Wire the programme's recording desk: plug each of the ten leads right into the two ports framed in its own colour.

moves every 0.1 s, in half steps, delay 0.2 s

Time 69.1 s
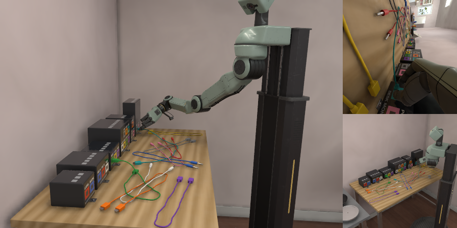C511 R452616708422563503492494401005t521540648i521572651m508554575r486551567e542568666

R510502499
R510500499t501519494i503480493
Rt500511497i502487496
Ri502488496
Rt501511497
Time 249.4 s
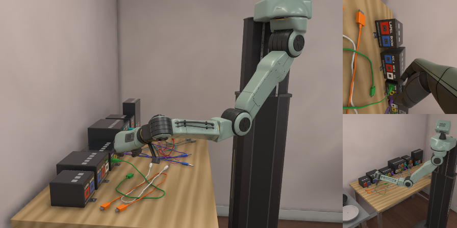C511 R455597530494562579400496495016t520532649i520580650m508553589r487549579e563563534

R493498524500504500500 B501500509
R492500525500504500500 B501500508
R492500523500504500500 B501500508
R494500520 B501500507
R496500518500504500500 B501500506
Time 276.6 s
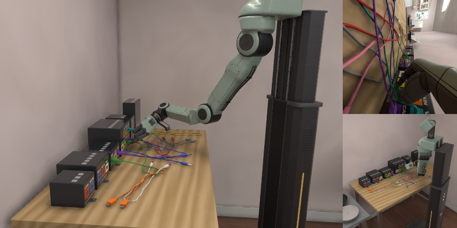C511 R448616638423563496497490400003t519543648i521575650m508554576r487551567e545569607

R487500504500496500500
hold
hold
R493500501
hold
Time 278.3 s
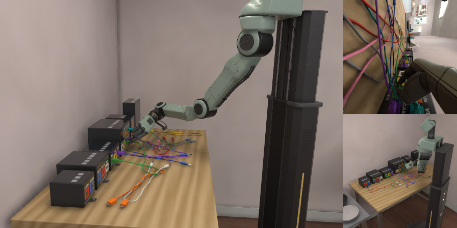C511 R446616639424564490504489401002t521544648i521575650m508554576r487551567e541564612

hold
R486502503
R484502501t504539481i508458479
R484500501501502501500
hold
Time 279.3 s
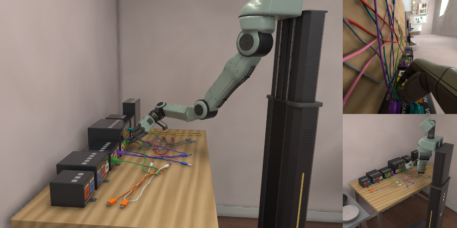C511 R446616638424564492502489401002t521544648i521575650m508554576r487551567e542565611

R503500500
R503500500
hold
hold
Rt504534484i506462482m500500501r500500501
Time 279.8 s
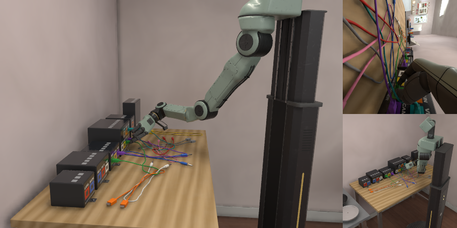C511 R446616639423564492501489401002t520544648i522575650m508554576r487551567e542566610

Rt502517493i503478492m500500502r500498505
Rt500496499i500498498m500500507r500497509
Rt499488501i498505500m500499508r500500508
Rt499488501i498506500r500499507
Rt500489501i499505500
Rt500491501i499503500m500500503
Rt500491501i500501500r500500501
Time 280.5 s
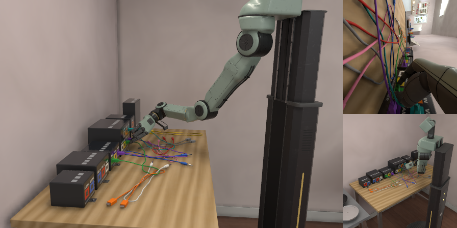C511 R446616638423564492502489401012t519536648i520580650m508553584r487550577e542566610

R506494503t500491501i500499500m500500503
R518482501500502500500t500490501m500500503
R527474496501506499500
R531476486500514497500
R532480473499520496500t500499501
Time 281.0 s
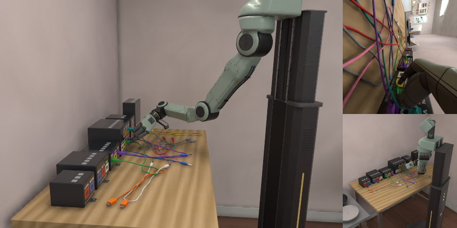C511 R448614638424564493501490401019t520529648i520582650m508553588r487549580e544568609

R532486465500526494500t500502500
R528492460499530493500t500506500
R527494459499532493500t500506499
R525494460499530493500
R523496466497526494500
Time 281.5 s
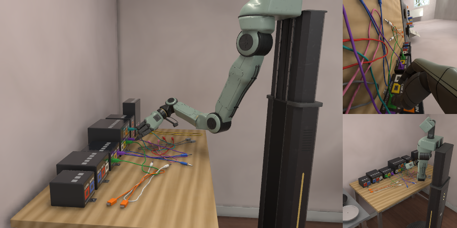C511 R457609632427568509479490403021t520527649i520581650m508553589r487549580e557579593

R517498477499520496500
R508498486499512499500
hold
R500500500500500500500
hold
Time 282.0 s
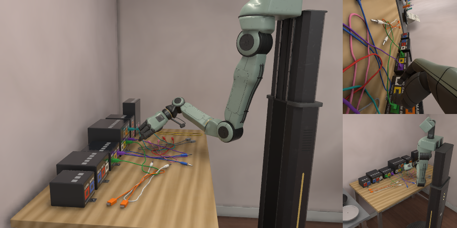C511 R463608625435572523458491410017t520531648i520581650m508553589r487549580e567585580

hold
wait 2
Rt500497501i500505501
Rt500484503i499519503
Rt500468502i499533501
Rt500463498i500536497
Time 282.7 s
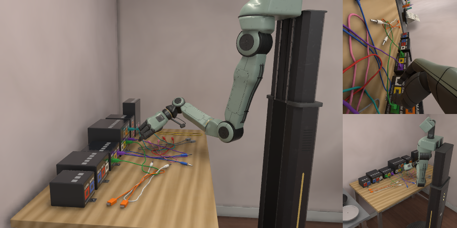C511 R463608625435572523458491410025t519526650i520588652m508553589r487549580e567585580

Rt500472496i500524495
hold
hold
Ri500504499
hold
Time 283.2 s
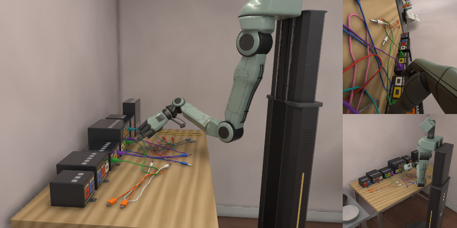C511 R463608625435572523458491410080t519488648i519621649m508553589r487549580e567585580

R501500499t500501500i500498500
R506496492499508499500t500504501i500492501
R508492483499516496500t500507501i500490501
R513488470497522494500t500510501i500490501
R517482463497528494500t500511500i500490500
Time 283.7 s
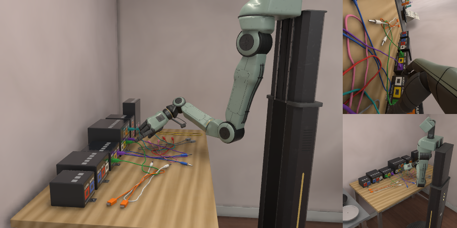C511 R463608624436573525454490412077t520490648i519618650m508553589r487549580e568585579

R521482456496536493500t500511500i500489500
R524482450494542492500t500510500i500489496
R525486449494542492500t500509499i500490490
R524490450493542493500t500510493i501491485
R523494452492540494500t501511486i502491485
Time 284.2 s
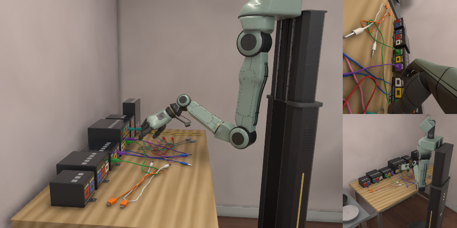C511 R470603613453578541427492432051t520506649i519600648m508553589r487549580e579588566

R521498456492538494500t502510483i503491490
R521500459493538496500t502508487i502491496
R521500459492538497500t501509493i500497499
R521502459492536497500t500510497i500497500
R521502459492536497500t499499501i500498499
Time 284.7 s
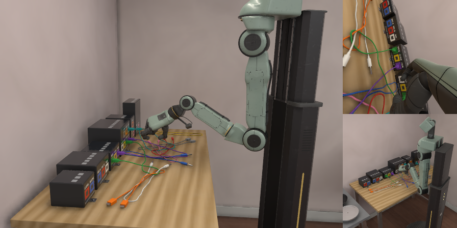C511 R477603601475584549407493465027t522523630i523584630m508553589r487549580e591587560

R521504459492538497500t500504500i502491497m500500498r500500498
R521506459490540499500t500496499i500498500m499500500r500499500
R523510458489542500500t501501499r500500501
R524512456489542500500t500503500m500500501r500500501
R525516455489542500500t501507498i501494498m500500499r500501499
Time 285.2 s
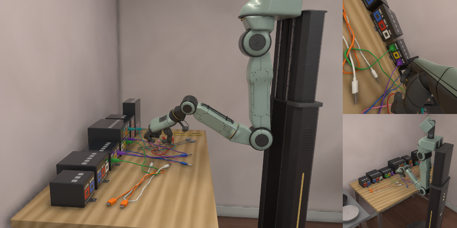C511 R484604589494588547400493502020t522527629i523579629m508553589r487548579e596587562

R524520456489542500500t500500499i500500501m500500501r500501500
R523526458489542500500t500501500i500500501m500500501r500500501
R521530462490538501500i499504501r500499501
R517534472493528501500
R511536480494518500500i500501500
